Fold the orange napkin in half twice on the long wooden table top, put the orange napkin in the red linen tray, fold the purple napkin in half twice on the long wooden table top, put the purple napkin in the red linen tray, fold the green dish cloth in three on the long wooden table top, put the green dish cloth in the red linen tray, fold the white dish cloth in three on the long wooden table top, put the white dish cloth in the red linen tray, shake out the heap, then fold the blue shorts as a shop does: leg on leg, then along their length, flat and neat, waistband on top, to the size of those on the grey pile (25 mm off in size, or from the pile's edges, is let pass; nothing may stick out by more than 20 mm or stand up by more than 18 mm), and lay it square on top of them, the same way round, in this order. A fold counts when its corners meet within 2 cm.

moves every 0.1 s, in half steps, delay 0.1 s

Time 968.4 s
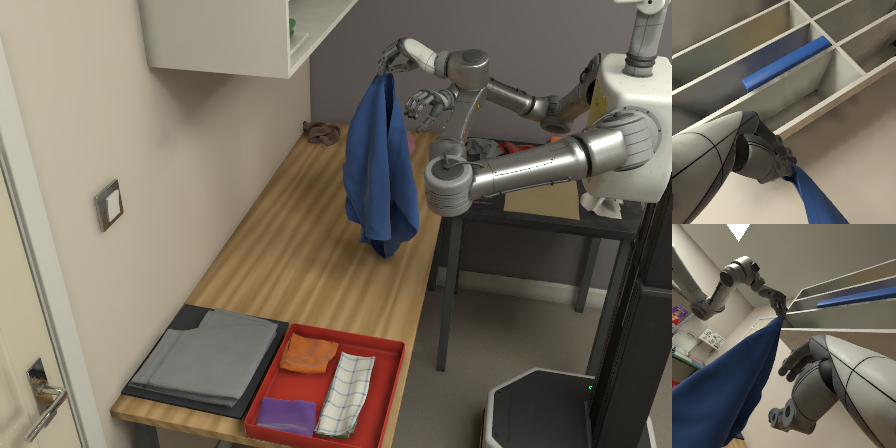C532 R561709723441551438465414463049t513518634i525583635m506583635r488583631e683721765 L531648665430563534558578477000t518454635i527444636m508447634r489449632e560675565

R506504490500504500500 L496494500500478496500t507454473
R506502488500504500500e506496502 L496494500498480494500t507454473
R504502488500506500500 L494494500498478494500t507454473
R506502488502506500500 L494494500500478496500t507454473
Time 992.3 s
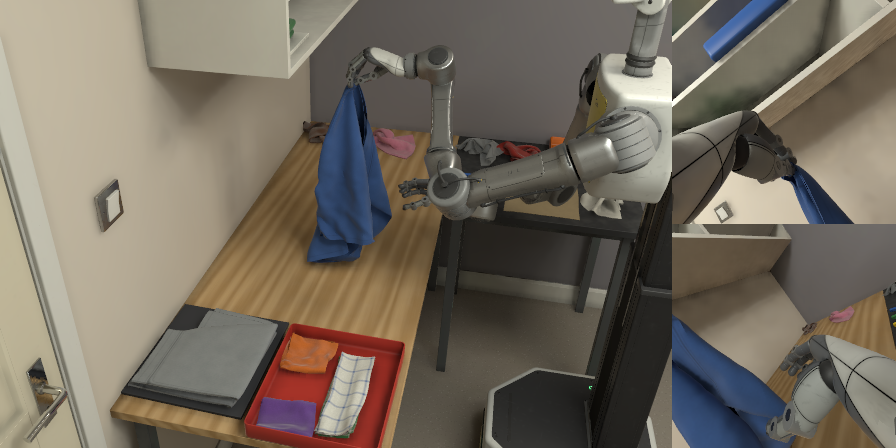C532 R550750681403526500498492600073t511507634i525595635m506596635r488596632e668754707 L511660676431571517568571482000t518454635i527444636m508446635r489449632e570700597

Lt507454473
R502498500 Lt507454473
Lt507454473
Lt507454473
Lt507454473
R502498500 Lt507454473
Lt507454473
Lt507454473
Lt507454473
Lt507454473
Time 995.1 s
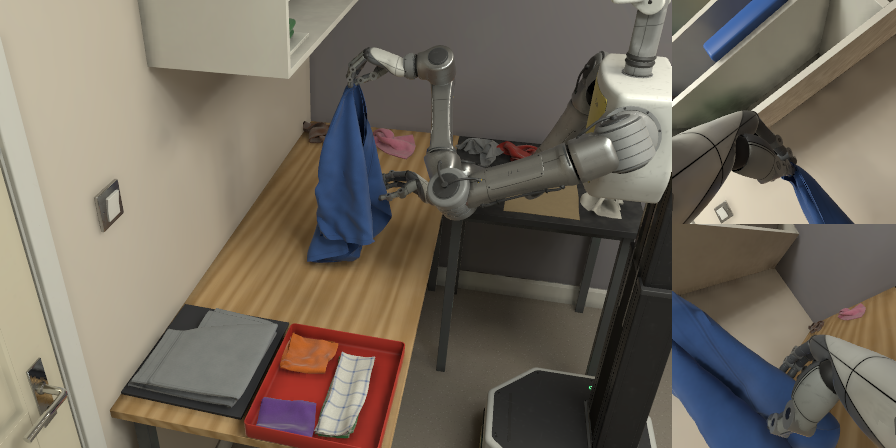C532 R531743681403526501499493600062t512512634i525590635m506590635r488591632e648748707 L511660676431571517568571482000t518454635i527444636m508446635r489449632e570700597

R478496504 Lt507454473
R482496504 Lt507454473
R488496502 Lt507454473
R494498500 Lt507454473
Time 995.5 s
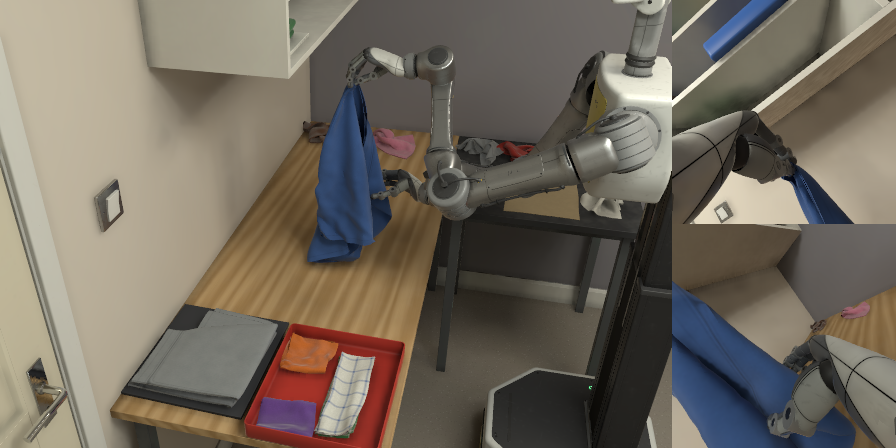C532 R526742682403526501499493600062t512512634i525590635m506590635r488591632e645747707 L511660676431571517568571482000t518454635i527444636m508446635r489449632e570700597

R500498500 Lt507454473
Lt507454473
Lt507454473
Lt507454473
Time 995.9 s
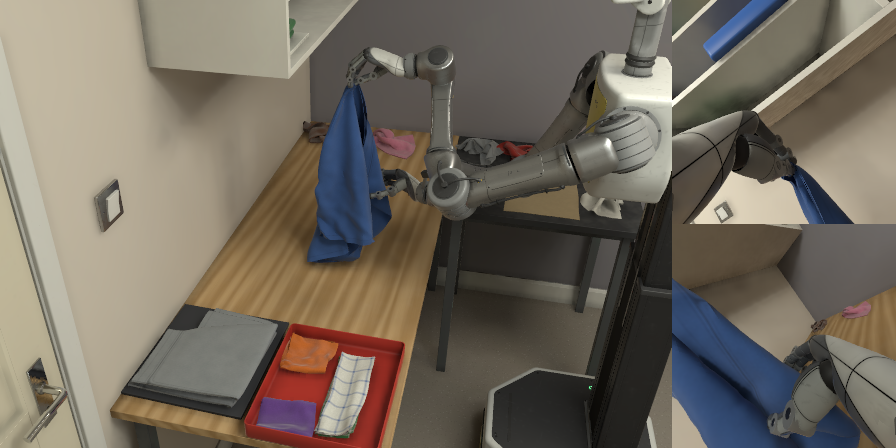C532 R526742682403526501499493600062t512512634i525590635m506590635r488591632e644746707 L511660676431571517568571482000t518454635i527444636m508446635r489449632e570700597

Lt507454473
Lt507454473
Rt500502500i500498500m500498500r500498500 Lt507454473
R498498500t501505500i500495500m500495500r500495500 Lt507454473
R492496500i500495500 Lt507454473
R490496500t501504500i500495500m500495500r500495500 Lt507454473
R492496500t501504500i500495500m500495500r500495500 Lt507454473
R492496500i500495500m500495500r500495500 Lt507454473
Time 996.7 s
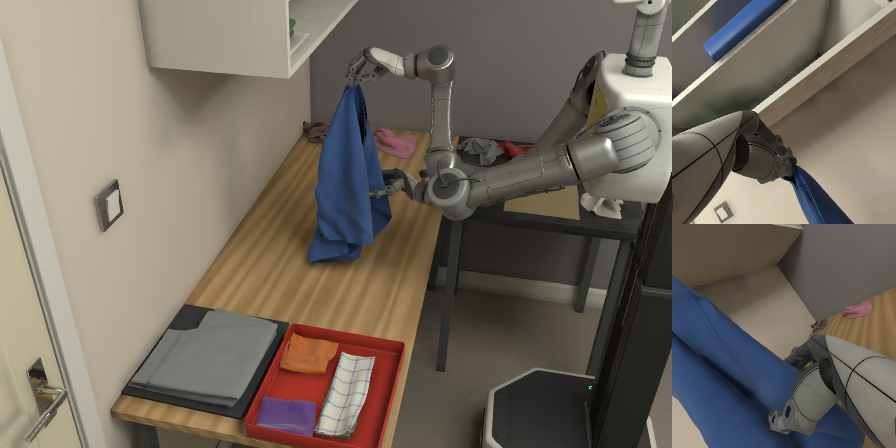C532 R524742682403526501499493600051t513517634i525584635m506584635r488585632e643746707 L511660676431571517568571482000t518454635i527444636m508446635r489449632e570700597

R492496500t501503500i500495500m500495500r500495500 Lt507454473
Rt500503500i500495500m500495500r500495500 Lt507454473
Rt501503500i500495500m500495500r500494500 Lt507454473
Rt501503500i500495500m500495500r500494500 Lt507454473
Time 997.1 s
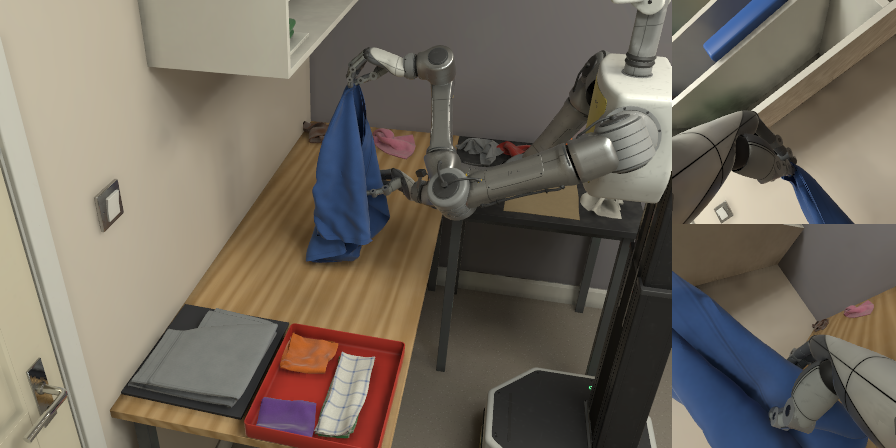C532 R522742682403526501499493600041t514521634i525577635m506578635r488579632e642745706 L511660676431571517568571482000t518454635i527444636m508446635r489449632e570700597

Rt501503500i500495500m500495500r500494500 Lt507454473
Rt501503500i500495500m500495500r500494500 Lt507454473
Rt500503500i500495500m500495500r500494500 Lt507454473
Rt501504500i500495500m500495500r500494500 Lt507454473
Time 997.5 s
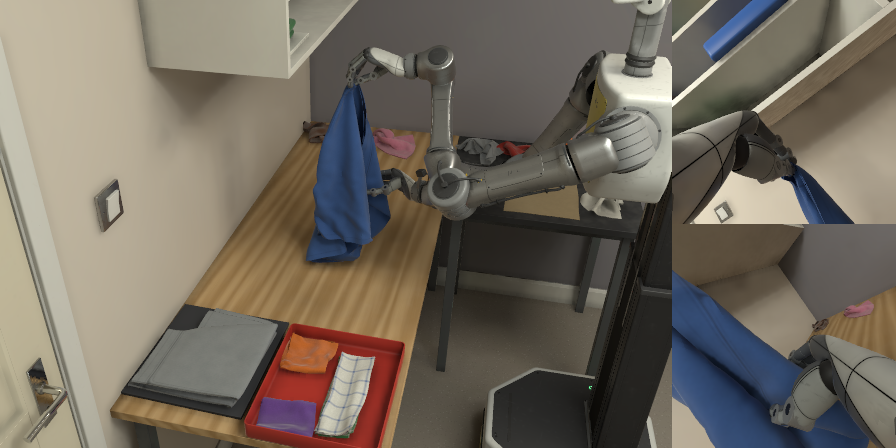C532 R522742682403526501499493600031t514524634i525571635m506571635r488571632e642745706 L511660676431571517568571482000t518454635i527444636m508446635r489449632e570700597

Ri500495500m500495500r500494500 Lt507454473
Rt501504500i500495500m500495500r500494500 Lt507454473
Rt501504501i500495500m500495500r500494500 Lt507454473
Ri500495500m500495500r500494500 Lt507454473
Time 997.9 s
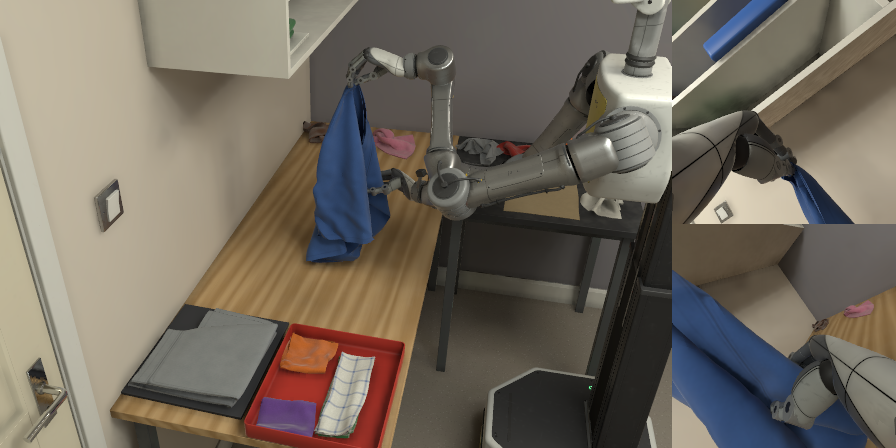C532 R522742682403526501499493600020t515529634i525565635m506565635r488563632e642745706 L511660676431571517568571482000t518454635i527444636m508446635r489449632e570700597

Rt501504500i500495500m500495500r500494500 Lt507454473
Rt501506500i500495500m500495500r500494500 Lt507454473
Rt501506500i500494500m500495500r500494499 Lt507454473
Rt501505500i500494500m500495500r500494499 Lt507454473
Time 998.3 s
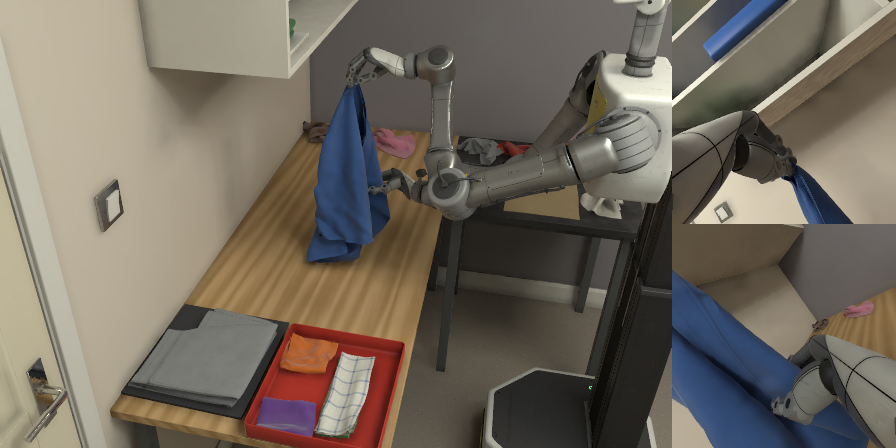C532 R522742682403526501499493600009t516534634i525559636m506559635r488556632e642745706 L511660676431571517568571482000t518454635i527444636m508446635r489449632e570700597

Rt501506500i500494499m500495500 Lt507454473
Rt501506500i500494499m500495500 Lt507454473
Rt501507500m500495500 Lt507454473
Rt501511497i498494498m500496498 Lt507454473
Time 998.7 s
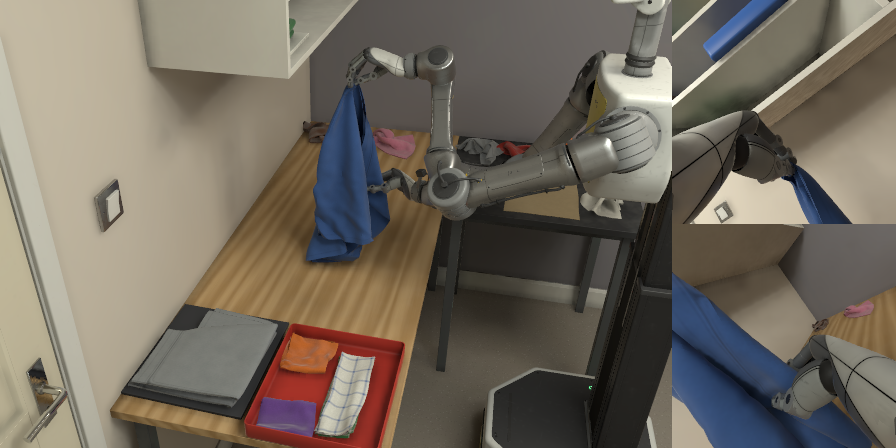C532 R522742682403526501499493600002t516536636i526554636m506555637r488551631e642745706 L511660676431571517568571482000t518454635i527444636m508446635r489449632e570700597

Rt504530488i495485493m499490494 Lt507454473
Rt506545477i493477488m499485491 Lt507454473
Rt507548473i493473485m498483490 Lt507454473
Rt507547474 Lt507454473
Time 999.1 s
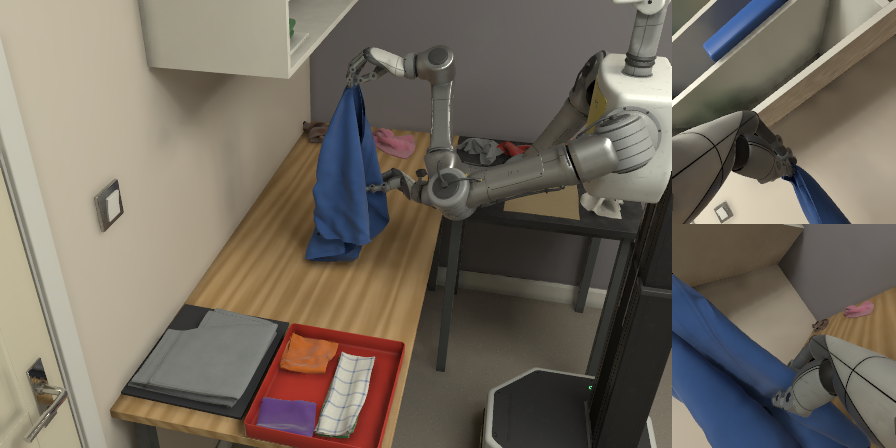C532 R522742682403526501499493600000t516538635i524554636m505554636r488551631e642745706 L511660676431571517568571482000t518454635i527444636m508446635r489449632e570700597

Rt507547474m500483491 Lt507454473
Rt507547474i492474486 Lt507454473
Rt507547474 Lt507454473
Rt507547474 Lt507454473
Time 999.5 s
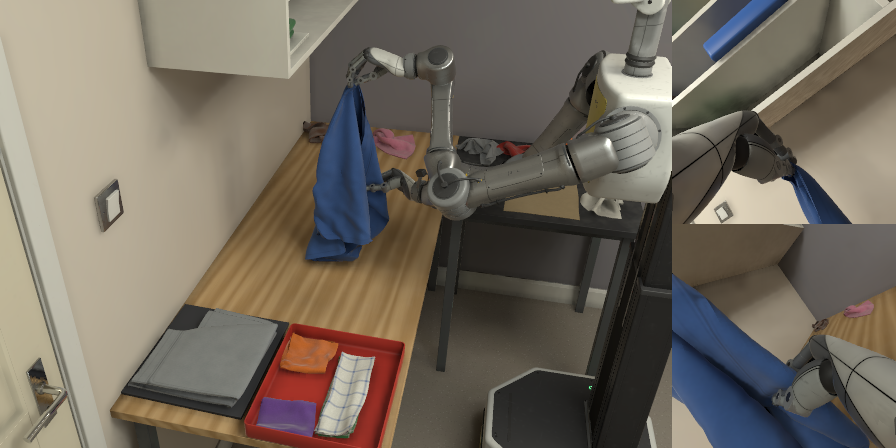C532 R522742682403526501499493600000t517539635i526554636m506554637r488551631e642745706 L511660676431571517568571482000t518454635i527444636m508446635r489449632e570700597

Rt507547474 Lt507454473
Rt507547474 Lt507454473
Rt507547474 Lt507454473
Rt507547474 Lt507454473
Rt507547474 Lt507454473
Rt507547474 Lt507454473
R502496502t507547474 L504496496t507454473
R506492508504500498500t507547474 L504496492t507454473
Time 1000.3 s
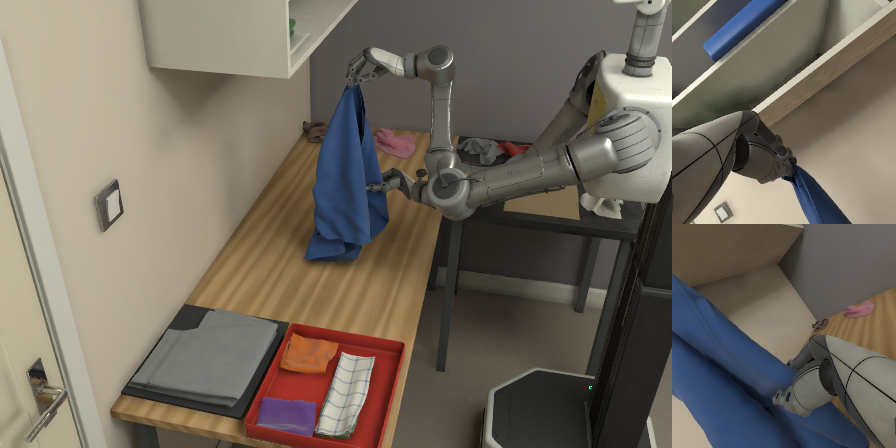C532 R522742682403526501499493600000t517539635i525554636m506554637r488551631e642745706 L511660675431571517568571482000t518454635i527444636m508446635r489449632e570700597

R508488516508500496500t507547474 L504496486t507454473
R510484524510498494500t507547474e496492532 L504496480t507454473
R512478532512498492500t507547474 L502496476t507454473
R514472536516500490500t507547474 L502494472t507454473
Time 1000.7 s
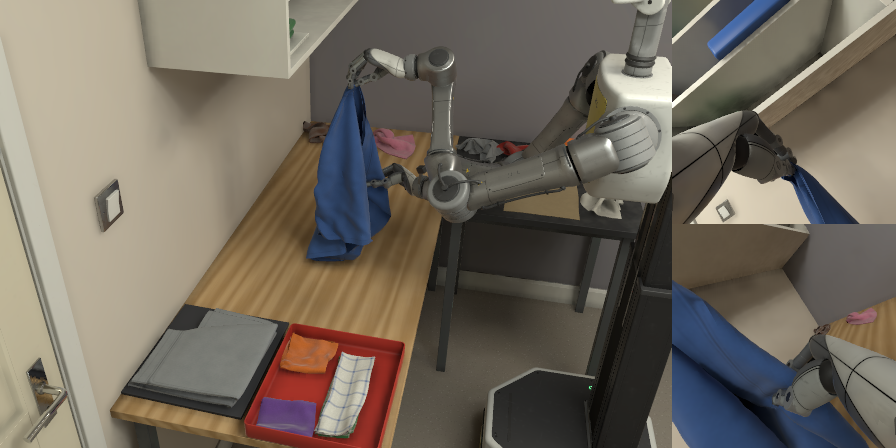C532 R524739688405530502497486599000t517539635i525554636m506554637r488551631e642744712 L511659672431571517568571482000t518454635i527444636m508446635r489449632e570701594

R512466536516500490500t507547474 L504494470t507454473e496500476
R512462534516498492500t507547474 L504496470t507454473
R512462532516498492500t507547474 L504496470t507454473
R512460530516498490500t507546474 L502496470t507454473
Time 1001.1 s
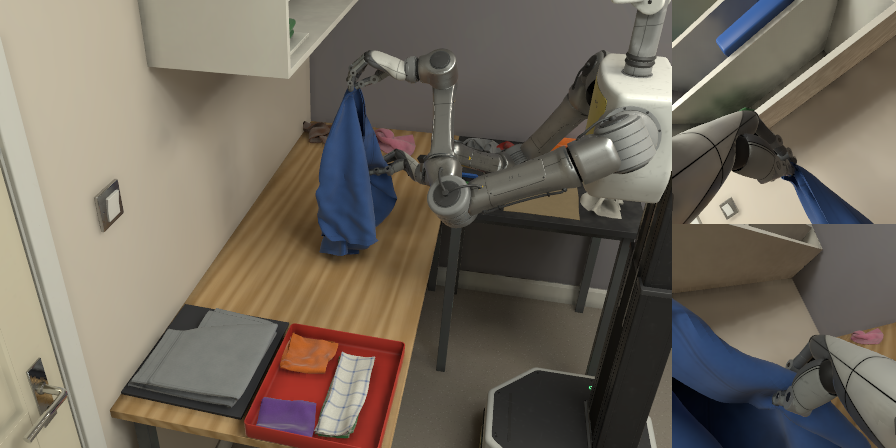C532 R527732695407537505495475597000t517539635i525554636m506554637r488551631e643742720 L511659666431571517568571482000t518454635i527444636m508446635r489449632e569702590

R510456528518500490500t507546474 L504494470t507454473
R510454528518500492500t507546474 L504496470t507454473
R508454526516498492500t507546474 L504496470t507454473
R510454526516498490500t507546474 L502496468t507454473
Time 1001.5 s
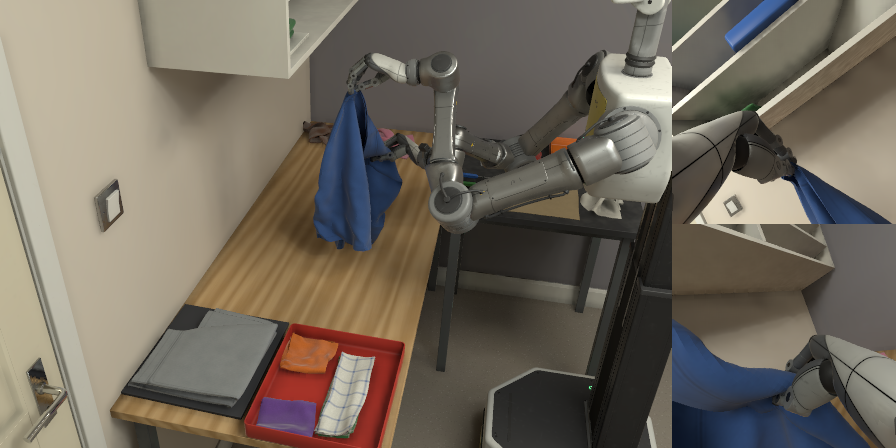C532 R528723702410542509492463593000t517539635i525554636m506554637r488551631e641738728 L511659660431571518568571482000t518454635i527444636m508446635r489449632e569704585

R510452524516500490500t507546474e482472536 L502494470t507454473
R508450524516500492500t507546474 L504494470t507454473
R506448522516498492500t507546474 L504496470t507454473
R506444518516498490500t507546474 L504496470t507454473e500500474
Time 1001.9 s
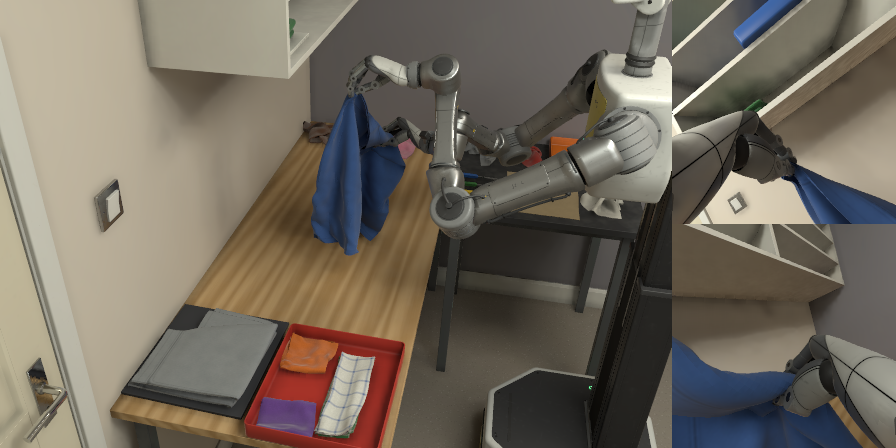C532 R530714707413547513488454588000t517539635i525554636m506554637r488551631e638732735 L511658654431571518568571482000t518454635i527444636m508446635r489449632e570705581

R506442514518500490500t507546474 L502496468t507454473
R506440512518500492500t507546474 L502494468t507454473
R504438510516498492500t507546474e474474514 L502496468t507454473
R502436508516498490500t507546474e478490494 L504496470t507454473
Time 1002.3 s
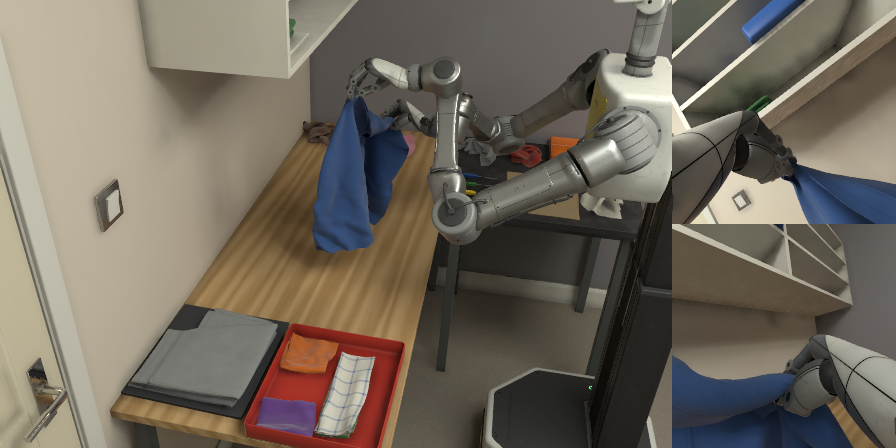C532 R531702710416551519484444581000t517539635i525554636m505554637r488551631e633726740 L511658647431571518568571482000t518454635i527444636m508446635r489449632e570705576

R502434504516500490500t507546474e480502474 L504496470t507454473
R504432500516500492500t507546474e476496476 L504494470t507454473
R502432498518500492500t507546474e472494474 L504494468t507454473
R500430496518498492500t507546474e468498464 L502496468t507454473
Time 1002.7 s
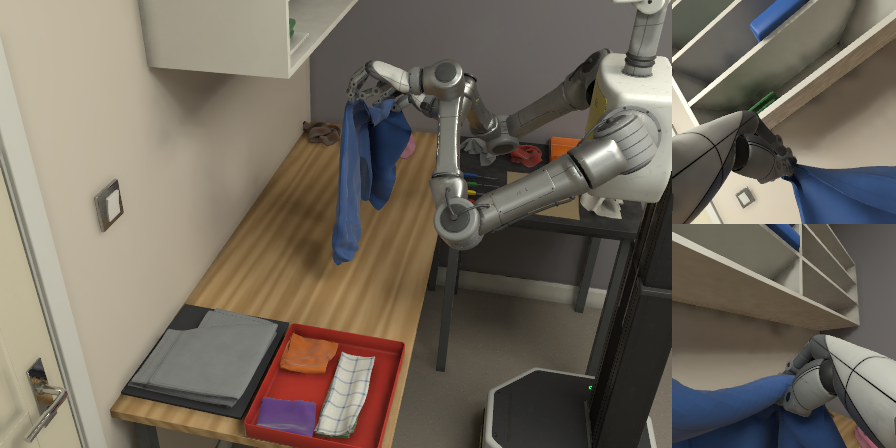C532 R531688711420555525479436574000t517539635i525554636m505554637r488551631e628725735 L511657641431571518568571482000t518454635i527444636m508446635r489449632e570706571

R500432494516498492500t507546474e466498458 L502496470t507454473
R500438492514500494500t507546474e468494460 L504496474t507454473
R500444492512500494500t507546475e470492464 L504496478t507454473
R502458492510500496500t507546475e476492472 L504496482t507454473
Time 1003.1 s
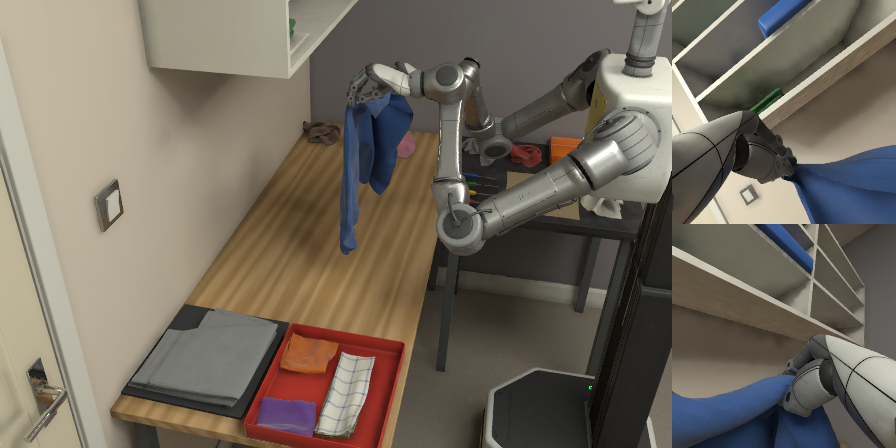C532 R530675710424557530474430567000t517539635i525554636m505554637r488551631e621724727 L511657636431571518568571482000t518454635i527444636m508446635r489449632e571706567

R502472494508500498500t507546474e484494482 L504496490t507454473
R502486498t507546474 L504496496t507454473
Rt507546474 Lt507454473
Rt507546474 Lt507454473
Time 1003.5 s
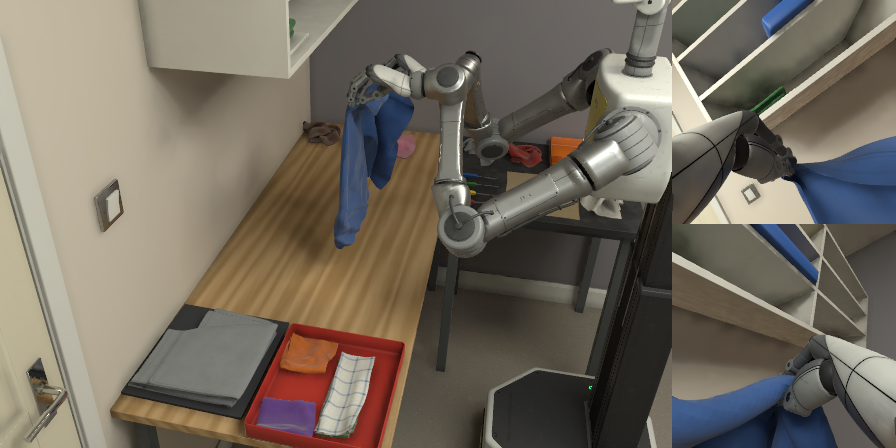C532 R530672709424557532473429565000t517539635i525554636m505554637r488551631e619723724 L511657634431571518568571482000t518454635i527444636m508446635r489449632e571707566

Rt507546474 L502498500t507454473
Rt507546474 Lt507454473
Rt507546474 Lt507454473
Rt507546474 Lt507454473
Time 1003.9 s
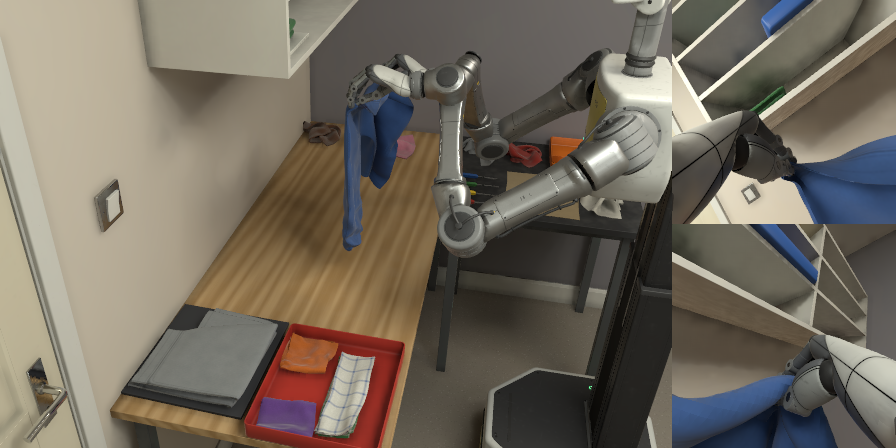C532 R530672710424557532473429565000t517539635i525554636m505554637r488551631e619723724 L511657634431571517568571482000t518454635i527444636m508446635r489449632e571707566

Rt507546474 Lt507454473
Rt507546474 Lt507454473
Rt507546474 Lt507454473
Rt507546474 Lt507454473
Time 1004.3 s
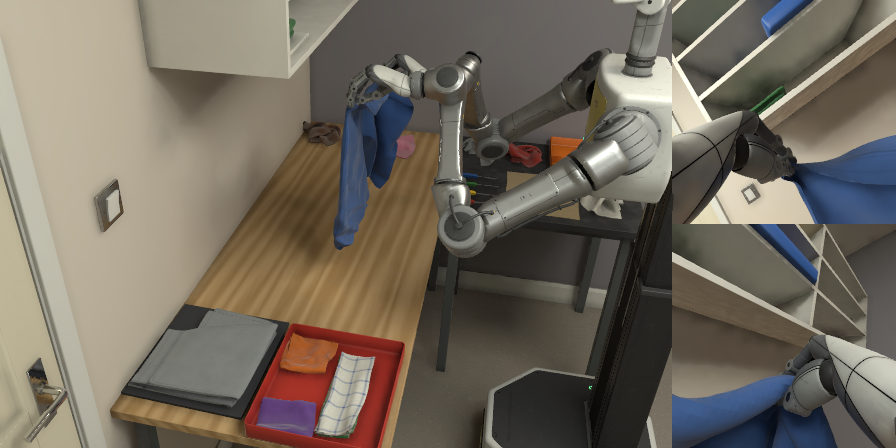C532 R530672710424557532473429565000t517539635i525554636m505554637r488551631e619723724 L511657634431571517568571482000t518454635i527444636m508446635r489449632e571707566

Rt507546474 Lt507454473
Rt507546474 Lt507454473
Rt507546474 Lt507454473
Rt507546474 Lt507454473
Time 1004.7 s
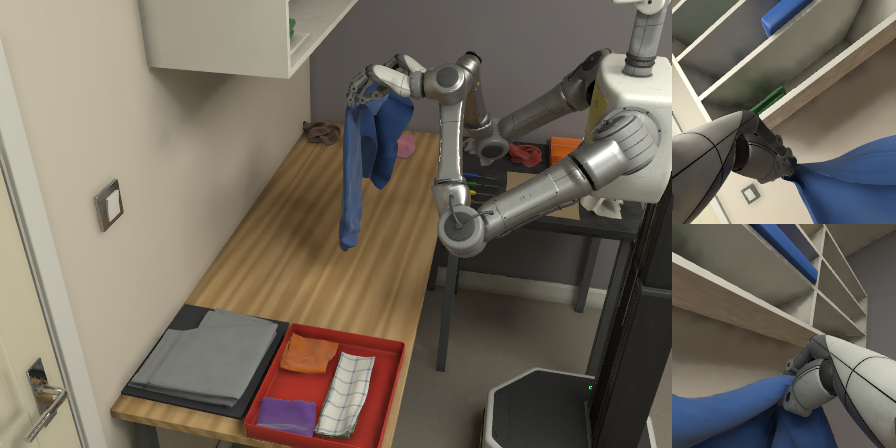C532 R530672710424557532473429565000t517539635i525554636m505554637r488551631e619723724 L511657634431571517568571482000t518454635i527444636m508446635r489449632e571707566

Rt507546474 Lt507454473
Rt507546474 Lt507454473
Rt507546474 Lt507454473
Rt507546474 Lt507454473
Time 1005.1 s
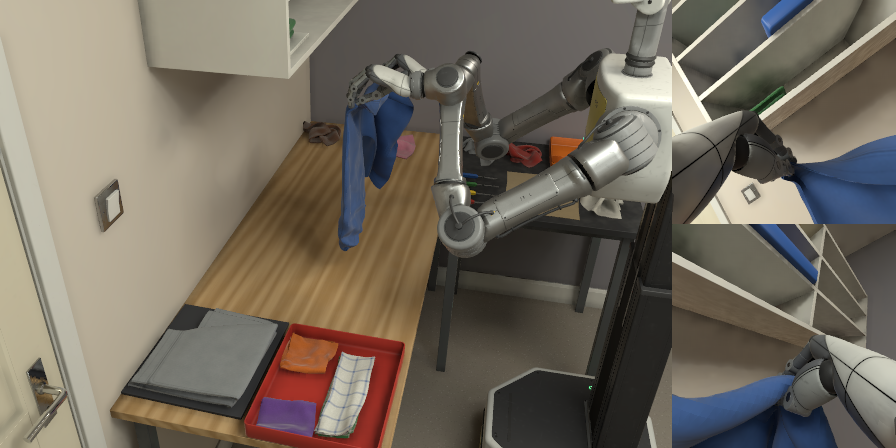C532 R530672710424557532473429565000t517539635i525554636m505554637r488551631e619723724 L511657634431571517568571482000t518454635i527444636m508446635r489449632e571707566

Rt507546474 Lt507454473
Rt507546474 Lt507454473
Rt507546474 Lt507454473
Rt507546474 Lt507454473
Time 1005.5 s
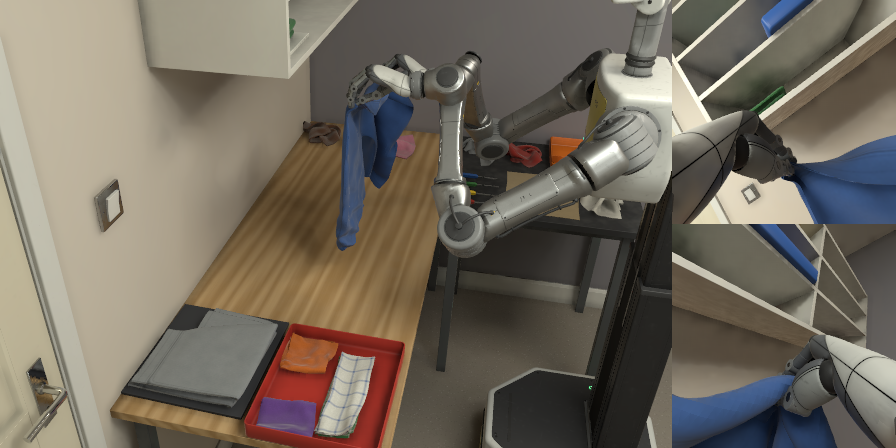C532 R530672710424557532473429565000t517539635i525554636m505554637r488551631e619723724 L511657634431571517568571482000t518454635i527444636m508446635r489449632e571707566

Rt507546474 Lt507454473
Rt507546474 Lt507454473
Rt507546474 Lt507454473
Rt507546474 Lt507454473
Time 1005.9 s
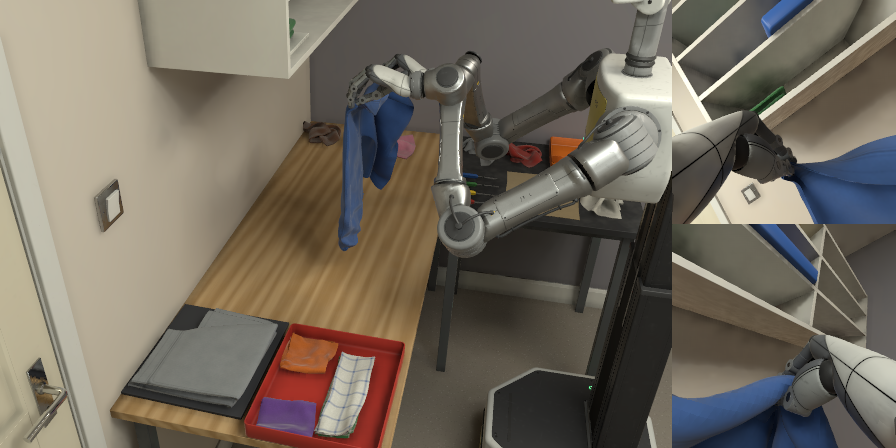C532 R530672710424557532473429565000t517539635i525554636m505554637r488551631e619723724 L511657634431571517568571482000t518454635i527444636m508446635r489449632e571707566

Rt507546474 Lt507454473
Rt507546474 Lt507454473
Rt507546474 Lt507454473
Rt507546474 Lt507454473
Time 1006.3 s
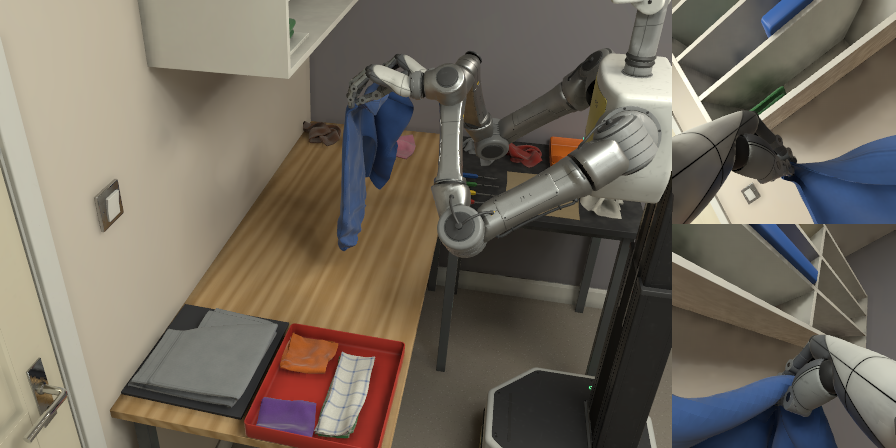C532 R530672710424557532473429565000t517539635i525554636m505554637r488551631e619723724 L511657634431571517568571482000t518454635i527444636m508446635r489449632e571707566

Rt507546474 Lt507454473
Rt507546474 Lt507454473
Rt507546474 Lt507454473
Rt507546474 Lt507454473
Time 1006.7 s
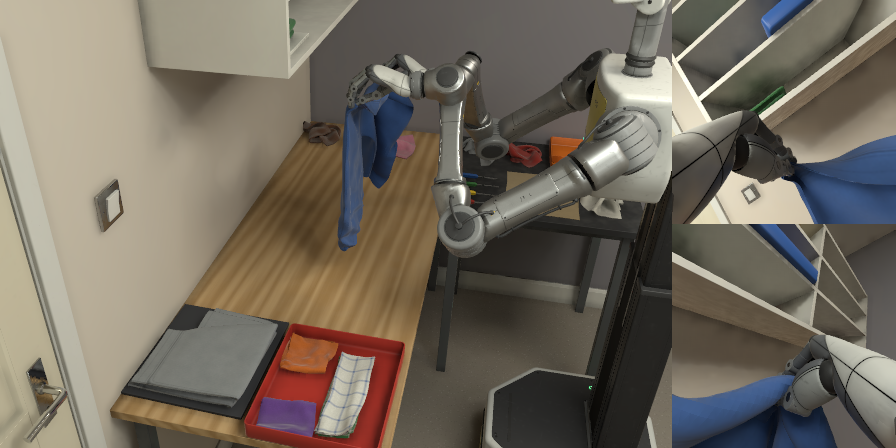C532 R530672710424557532473429565000t517539635i525554636m505554637r488551631e619723724 L511657634431571517568571482000t518454635i527444636m508446635r489449632e571707566

Rt507546474 Lt507454473
Rt507546474 Lt507454473
Rt507546474 Lt507454473
Rt507546474 Lt507454473
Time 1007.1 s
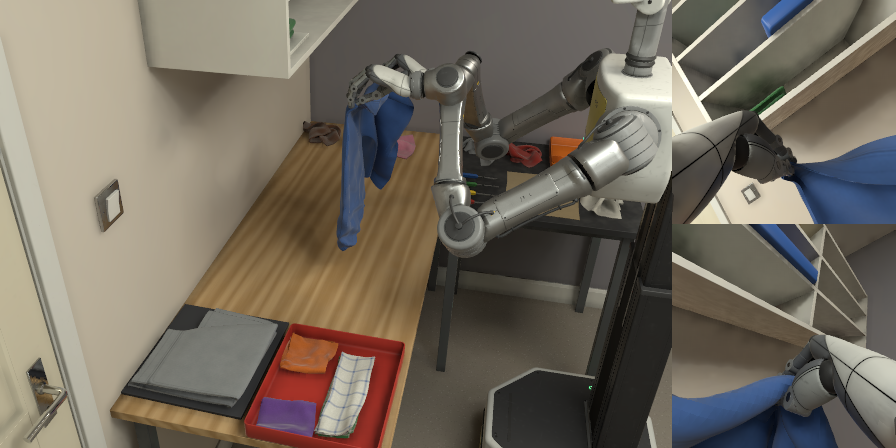C532 R530672710424557532473429565000t517539635i525554636m505554637r488551631e619723724 L511657634431571517568571482000t518454635i527444636m508446635r489449632e571707566

Rt507546474 Lt507454473
Rt507546474 Lt507454473
Rt507546474 Lt507454473
Rt507546474 Lt507454473
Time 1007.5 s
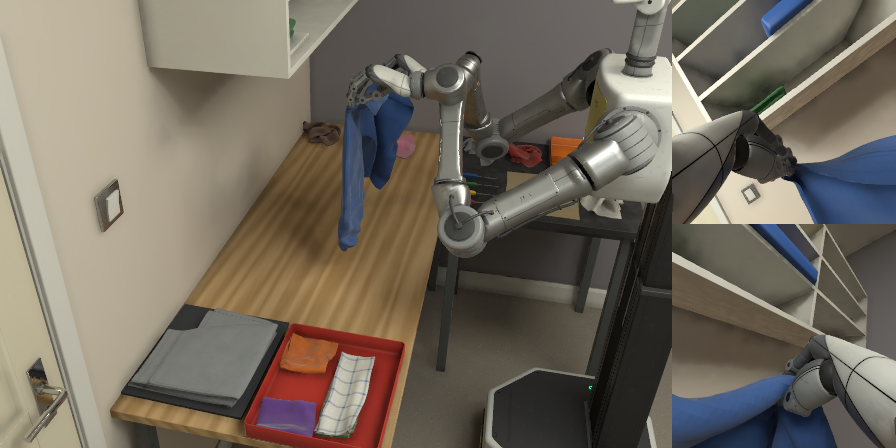C532 R530672710424557532473429565000t517539635i525554636m505554637r488551631e619723724 L511657634431571517568571482000t518454635i527444636m508446635r489449632e571707566

Rt507546474 Lt507454473
Rt507546474 Lt507454473
Rt507546474 Lt507454473
Rt507546474 Lt507454473
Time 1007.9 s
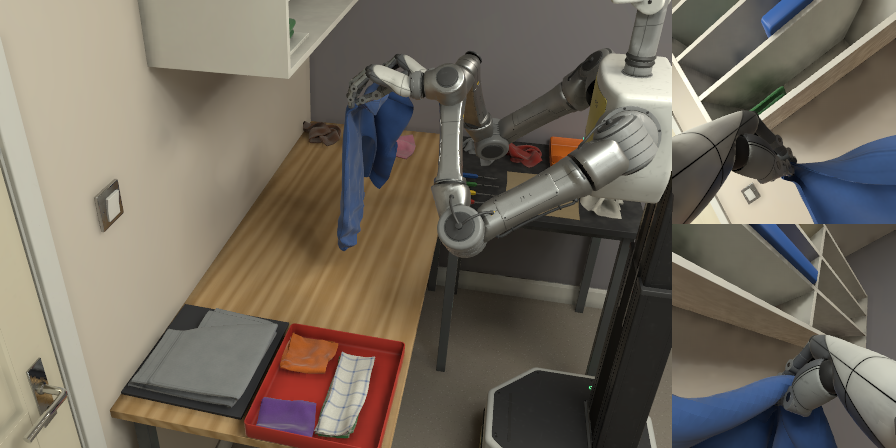C532 R530672710424557532473429565000t517539635i525554636m505554637r488551631e619723724 L511657634431571517568571482000t518454635i527444636m508446635r489449632e571707566

Rt507546474 Lt507454473
Rt507546474 Lt507454473
Rt507546474 Lt507454473
Rt507546474 Lt507454473
Rt507546474 Lt507454473
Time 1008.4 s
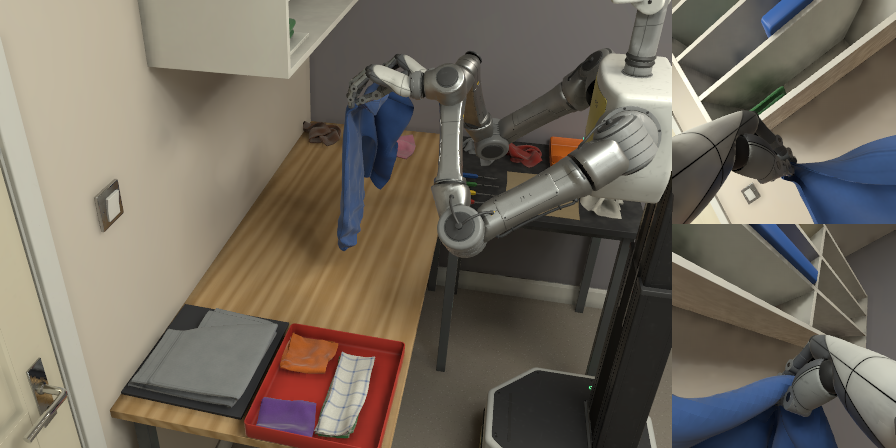C532 R530672710424557532473429565000t517539635i525554636m505554637r488551631e619723724 L511657634431571517568571482000t518454635i527444636m508446635r489449632e571707566

Rt507546474 Lt507454473
R504496500t507546474 L504496500t507454473
R496468500t507546474e480488488 L498470502t507454473
R486430504t507546474e458474464 L488432504t507454473
R474394506t507546474e436442466 L474394506t507454473
R466372506t507546474e424416472 L464370508t507454473
